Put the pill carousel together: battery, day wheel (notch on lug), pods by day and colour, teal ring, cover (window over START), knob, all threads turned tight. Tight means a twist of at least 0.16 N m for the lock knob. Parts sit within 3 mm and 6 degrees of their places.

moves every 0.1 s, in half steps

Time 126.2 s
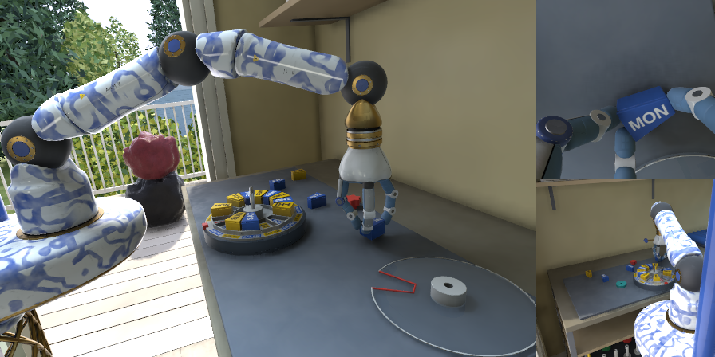C517 R539564386500600500579500439032t500487647i541524647m489506647e463480408

R423440540500528498500
R410432545500534500500e427400559
R405426548502536500500e418408555
R405430548502536500500
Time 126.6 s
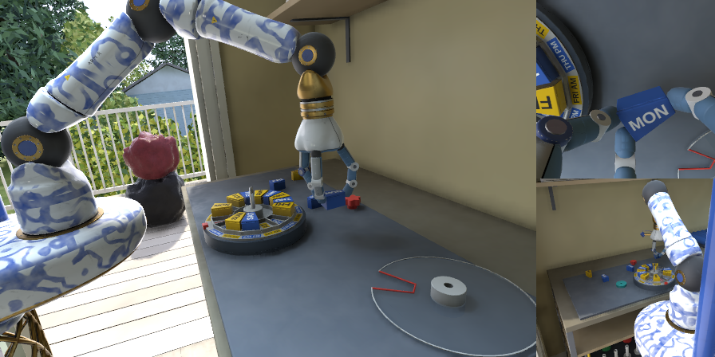C517 R521550395502600500562499422032t500487647i541524647m489506646e447458420

R405440548502536502500
R405452548502536502500
R405470548500536502500
R405482548500536502500
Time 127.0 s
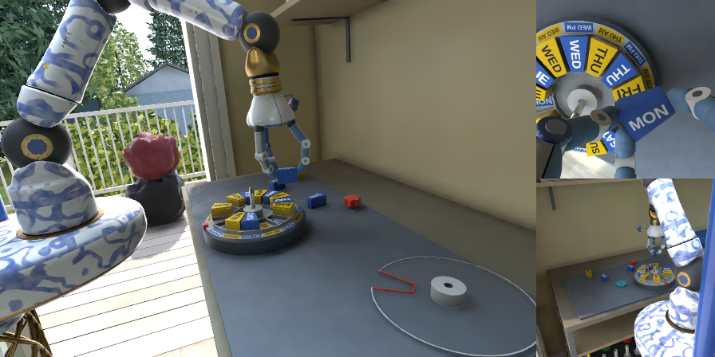C517 R499539405503600500538499408032t500487647i541524647m489506646e426442425

R407492549502536502500
R407500547502536502500
R408518545500536502500
R417536543500532502500
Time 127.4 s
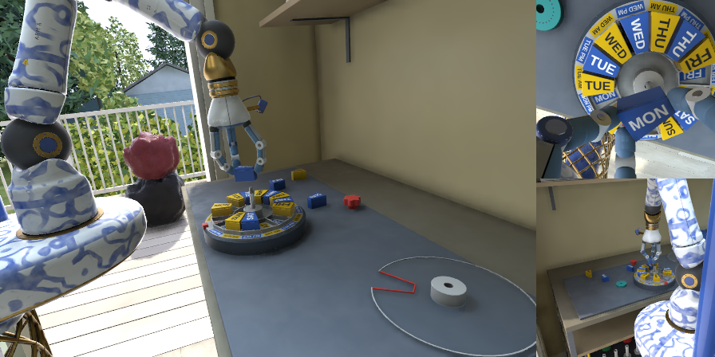C517 R478540415504600500512499401032t500487647i541524647m489506646e407434422

R440552531500524502500
R461556520500514502500
R481536510500506500500
R495510503500502500500
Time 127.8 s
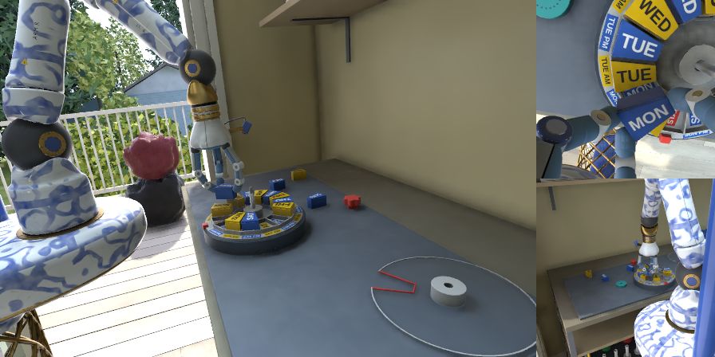C517 R469550420504600499499499400032t500487647i541524647m489506646e405434423

R500500500
hold
R500502500
R498512498
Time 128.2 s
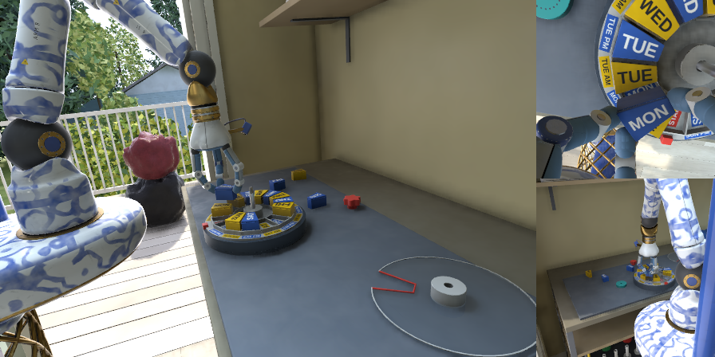C517 R469550420504600499499499400032t500487647i541524647m489506646e405434423

R498524498
R500528500
R500526500
R500520498
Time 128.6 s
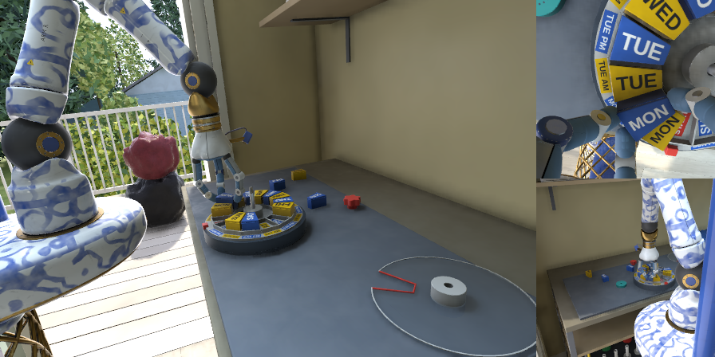C517 R469556420503600499499499400032t500487647i541524647m489506646e409436427

R500514500
R500508500
R500504500
R500502500
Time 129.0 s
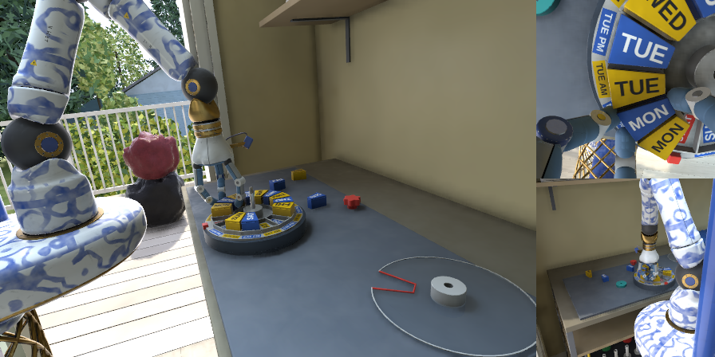C517 R469558420503600499499499400032t500487647i541524647m489506646e410437428

hold
R500500500500502500500
hold
hold
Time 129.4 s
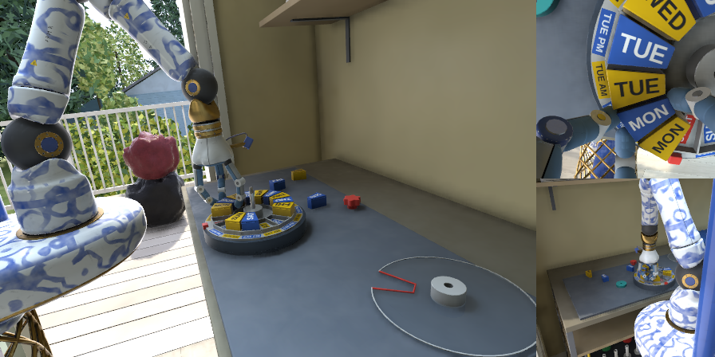C517 R469558420503600499498499400032t500487647i541524647m489506646e410437428

Rt500491500i504502500m493504500
Rt500491498i507504500m494504499
Ri509505499m494504499
Rt500495500i505503500m494503500
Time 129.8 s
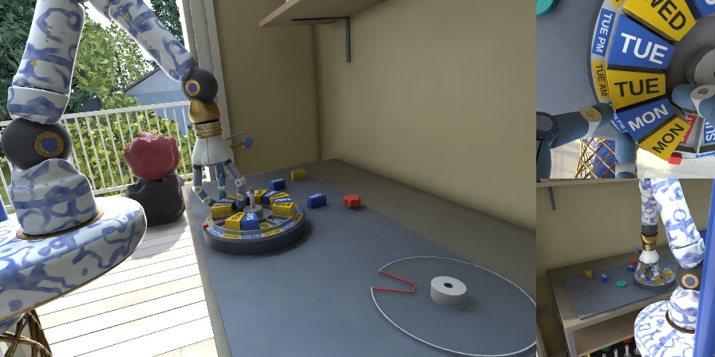C517 R469558420503600499498499400046t500479645i546527647m484509645e410437428

Rt500499501i500500499m497502501
Rt500501501i497498500m499501501
Rt500502501m501500501
hold
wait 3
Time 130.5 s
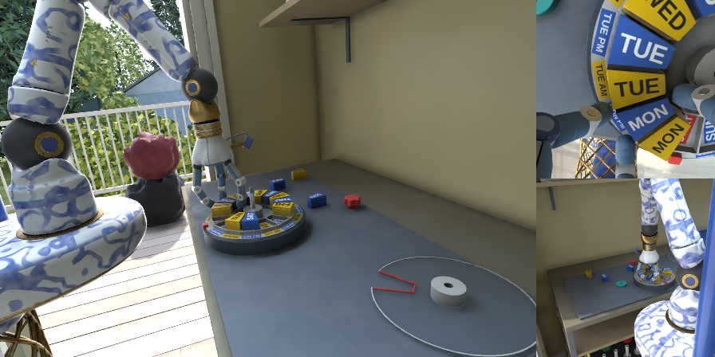C517 R469558420503600499498499400047t500479647i545526647m482511647e410437428

R500478500
R500460502500498500500
R507468514500492500500
R520484531500482500500
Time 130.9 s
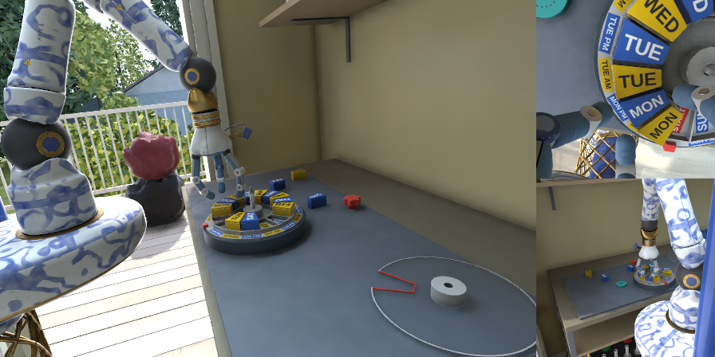C517 R469553421504600499501499400047t500479647i545526647m482511647e407435425

R536496559500468502500
R551500583500456502500
R558508597500448502500
R559514602502446500500
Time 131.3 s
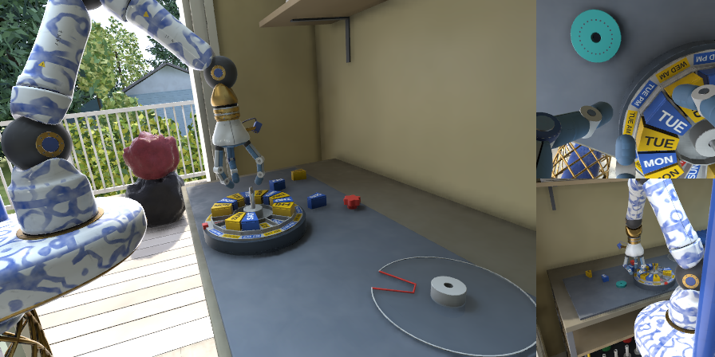C517 R479553438502600499532498405047t500479647i545526647m482511647e413440435

R561522602502446500500
R561528602500446500500
R559528600500446500500
R555524592500450500500
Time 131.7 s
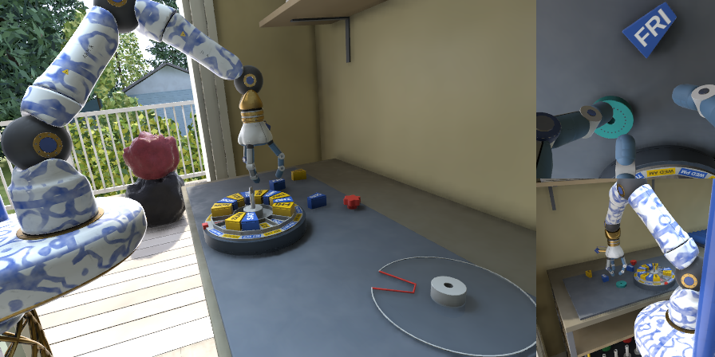C517 R492559461500600499568499426047t500479647i545526647m482511647e425451446

R542518569502464500500
R525510543502476498500
R512504519
hold
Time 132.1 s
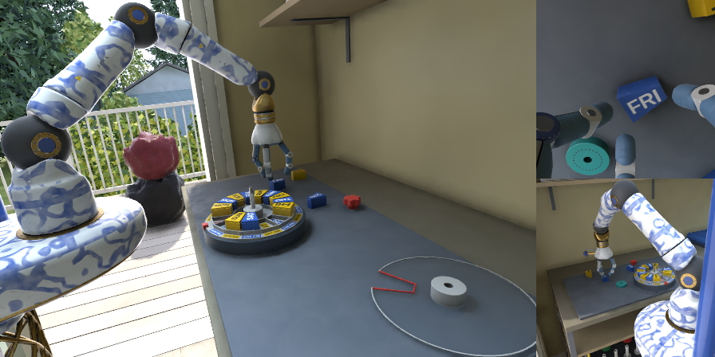C517 R498561472500600499581499441047t500479647i545526647m482511647e430458450

hold
R500498498500500500500
hold
hold
R500512500
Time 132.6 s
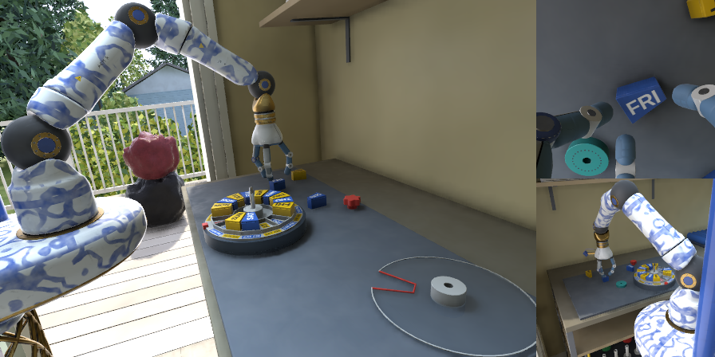C517 R498561472500600499581499441047t500479647i545526647m482511647e430458450

R500522500
R502526500
R500524500
R500516500
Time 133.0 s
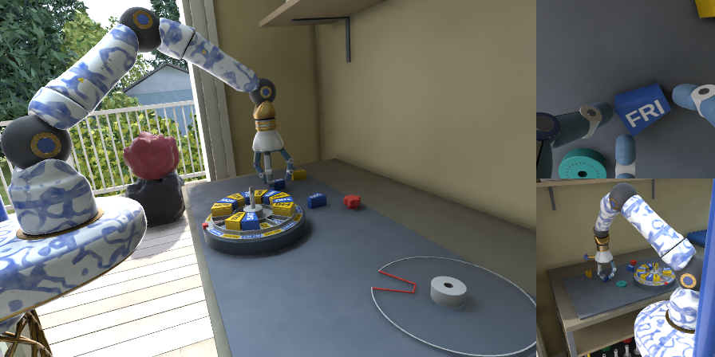C517 R498567472500600499581499441047t500479647i545526647m482511647e432460451

hold
hold
hold
Rt500507500i494496500m507496500
hold
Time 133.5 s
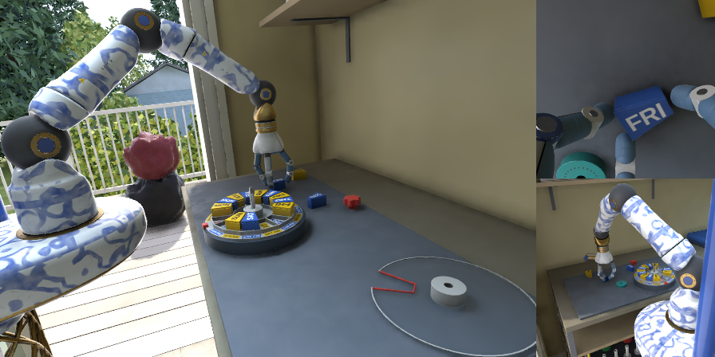C517 R498567472500600499581499441044t500481647i544525647m483510647e432461451

Rt500506500
Rt500504499i496498499
Rt500505499i493497499m503498499
Rt500505498i491496498m504498498
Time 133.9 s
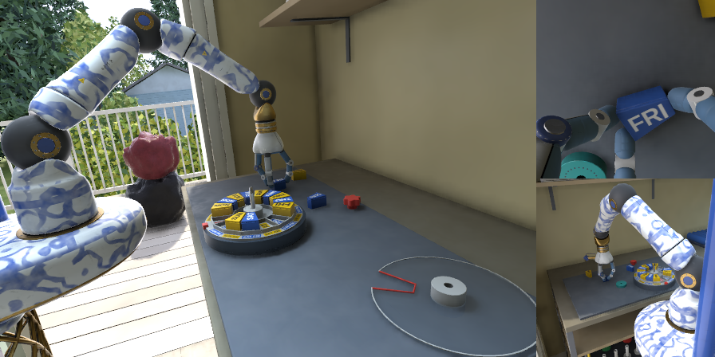C517 R498567472500600499581499441034t500486647i541524647m488506647e432461451

Rt500505498i490494498m505499498
Ri489492498m505500498
Rt500504498i488491498
hold
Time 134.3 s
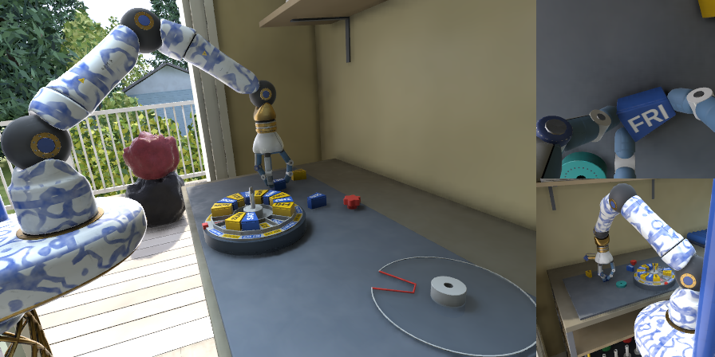C517 R498567472500600499581499441033t500487647i540524646m488506647e432461451

hold
R498494498500498500500
R500486490500492500500
R502474466500476500500
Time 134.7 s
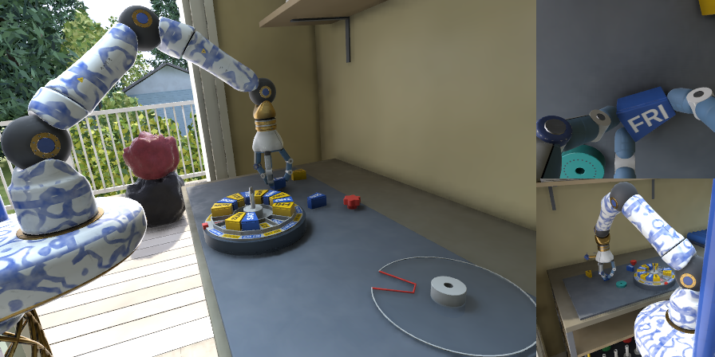C517 R498565470500600499584499446033t500487647i540524646m488506647e432460450

R503462441500458500500
R504448419500442500500e492456445
R505442405500430500500e490454436
R504440400500426500500
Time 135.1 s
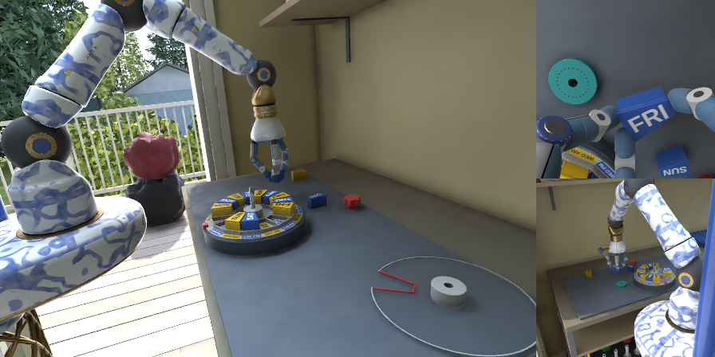C517 R499554452501600500599499490033t500487647i540524646m488506647e430450438

R505442398500426500500
R505450398500426500500
R506460401498426502500
R506474401498426502500
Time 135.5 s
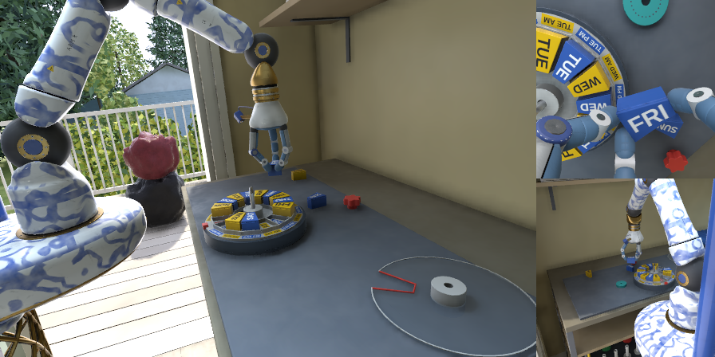C517 R501544429500600501589499545033t500487647i540524646m488506647e428443423

R506486401500426500500
R507494399500426500500
R504500400498428500500
R506512403498430500500
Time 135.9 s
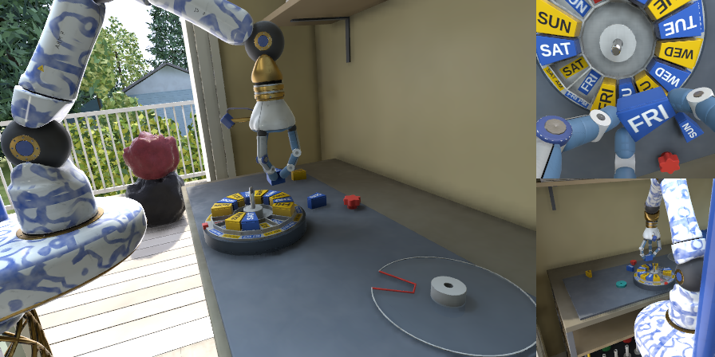C517 R502543410500600501557499582033t500487647i540524646m488506647e429442412

R506524411498434500500
R505534433500450500500
R501536459500468502500
R501522480498484500500
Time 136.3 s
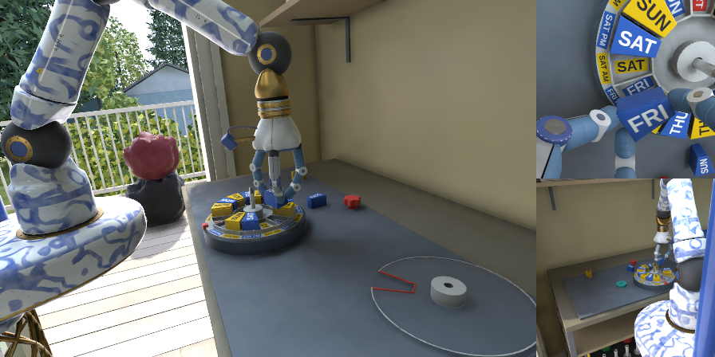C517 R503550394499600501520499598033t500487647i540524646m488506647e434445405

hold
hold
hold
R502514502
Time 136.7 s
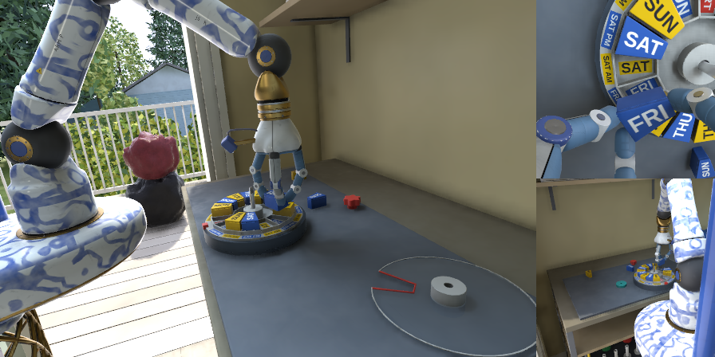C517 R503551394500600500520500598033t500487647i540524646m488506647e434445405

R501528504
R500530502
R498526500
R500520500
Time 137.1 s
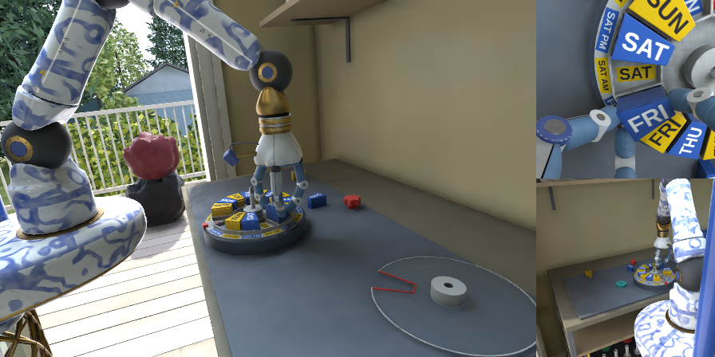C517 R503556394499600500520500598033t500487647i540524646m488506647e437447405

R502514500
R500510500
R500506500
hold
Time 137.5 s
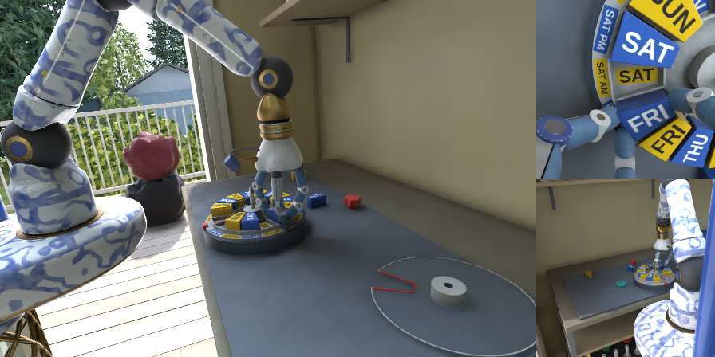C517 R503559394499600500520500598033t500487647i540524646m488506647e438448405

hold
hold
Rt500490499i508505500m494504499
Rt500492497i513507499
Rt500492497i514508499m494504499
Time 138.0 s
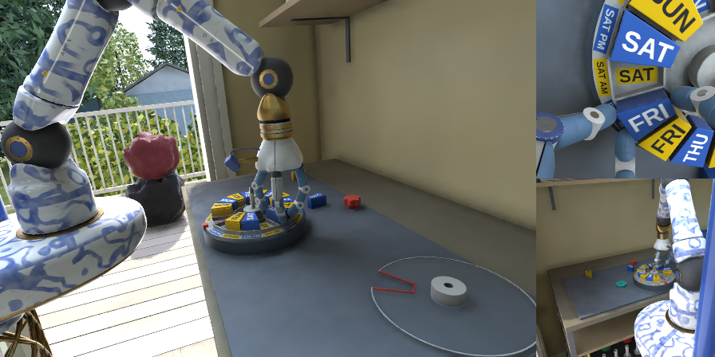C517 R503559394499600500520500598040t500482646i543526647m486507646e438448405

R500500500500500502500t500496501i505502500m494503501
Rt500499502i496498500m498501501
Rt500501502i493496500
Rt500502501i495497500
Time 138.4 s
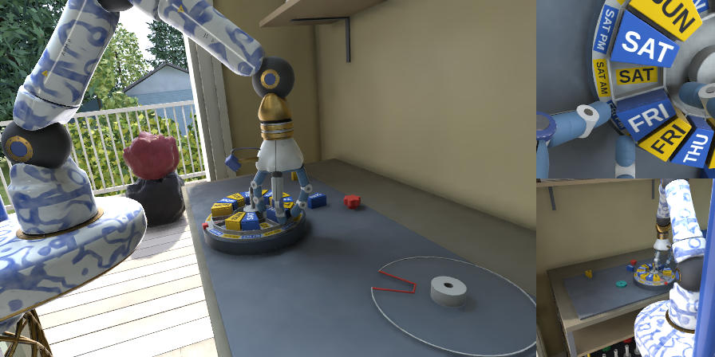C517 R503559394499600500520500598051t500478646i548528646m481510646e439448405

hold
hold
hold
R498478500
R500458502
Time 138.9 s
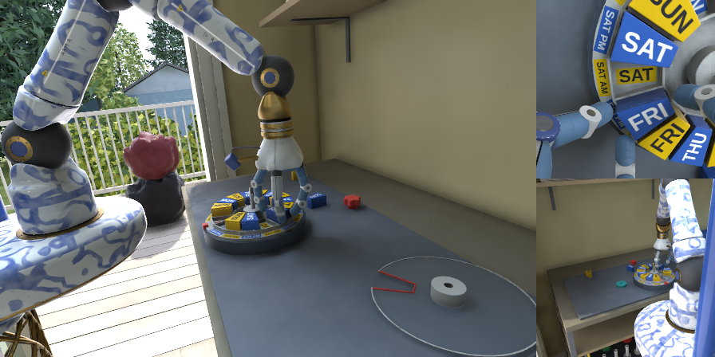C517 R503557394499600500520500598048t500479646i546527646m481510646e438447405

R508466512500490500500
R517484526500476500500
R530494550500456500500
R541498571500438498500
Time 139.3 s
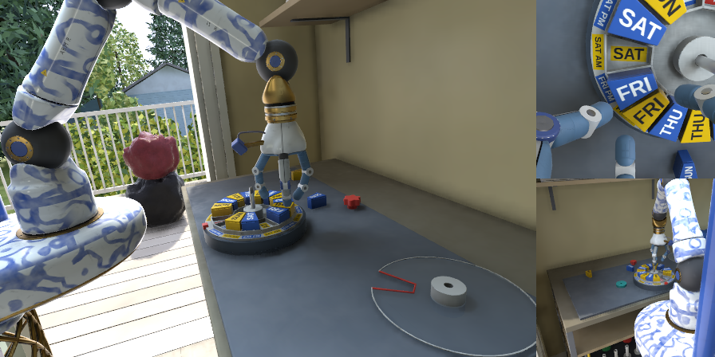C517 R507552400499600500501500600048t500479646i546527646m481510646e438447406

R549500581500430500500
R553500584500426500500
R552500586500426498500
R551504583500428498500
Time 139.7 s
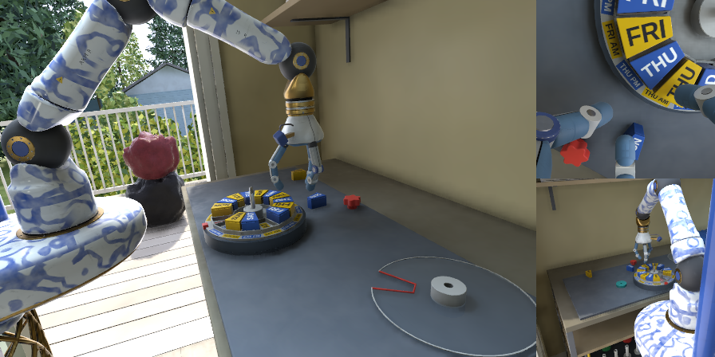C517 R518552419499600499447500585048t500479646i546527646m481510646e445454410

R549520581500428498500
R546536576502434498500
R536540557502452498500
R523536534500470498500
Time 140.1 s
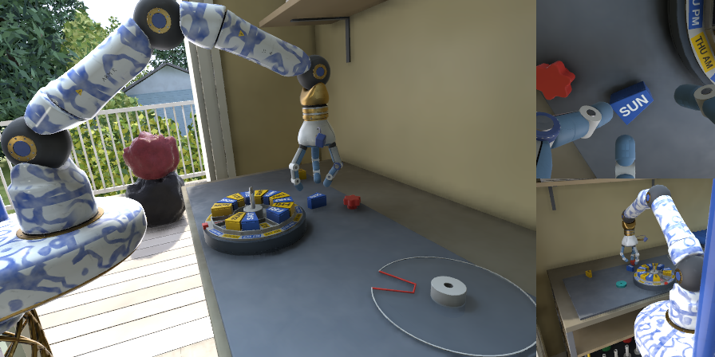C517 R527558434499600500416499554048t500479646i546527646m481510646e455466415

R509520514500486498500
R501506504500496498500
hold
R500500500
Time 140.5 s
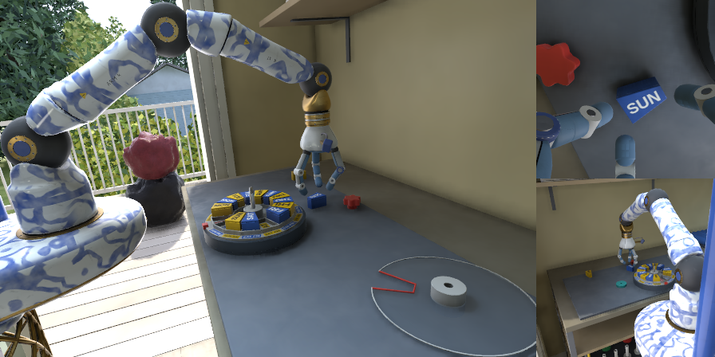C517 R529562437500600500411500545048t500479646i546527646m481510646e456468416

R500502498
R500510498
R500522500
R500526500
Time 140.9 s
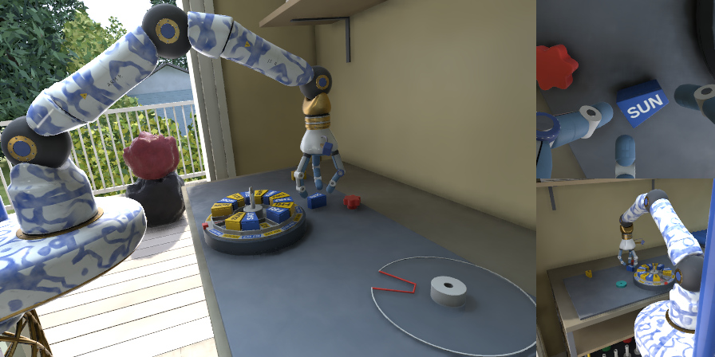C517 R529563437500600500411500545048t500479646i546527646m481510646e457469416

R500524500502498500500
R500514500
hold
hold
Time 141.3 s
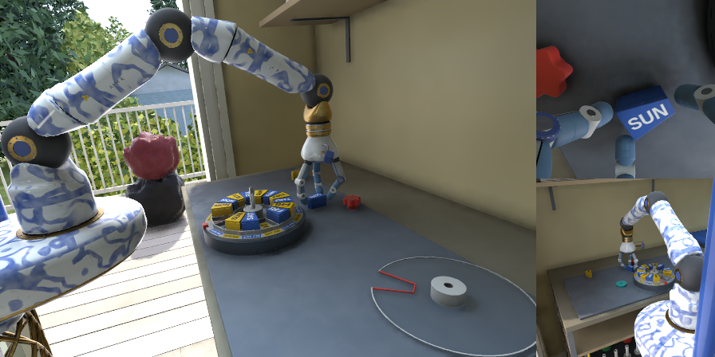C517 R529568437499600501410499544048t500479646i546527646m481510646e458471416

hold
Rt500508500i493496500m507496500
hold
hold
Ri496497501
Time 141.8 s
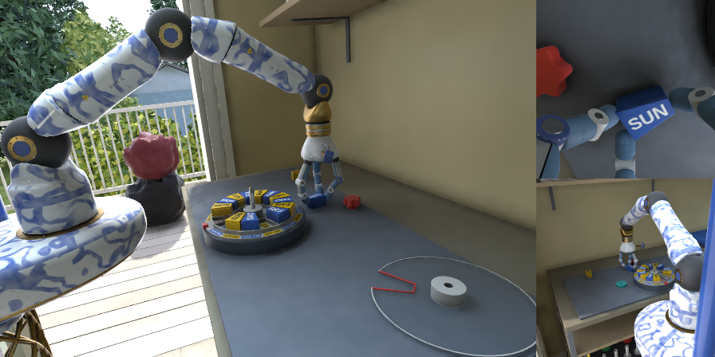C517 R529568437500600501410499544036t500485647i542525646m487507647e458470416

Rt500503500i494495501m502500500
Rt500504499i492494500m503500500
Ri490493499m504500500
Rt500505498i489492499
Rt500505497i487491498m505500499
Rm505500498
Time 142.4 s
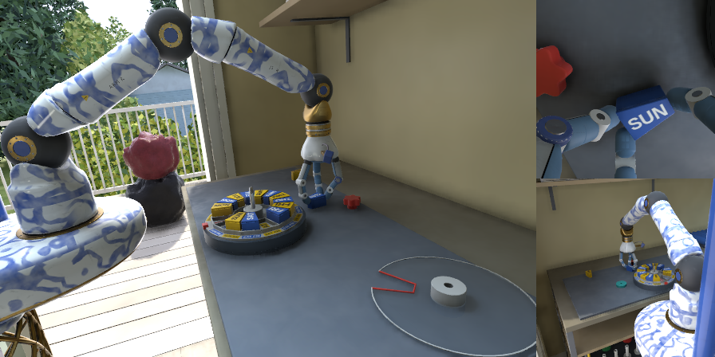C517 R529567437499600500410499544033t500487647i540523647m488507648e458470416

hold
hold
R500494498
R498486498500502498500
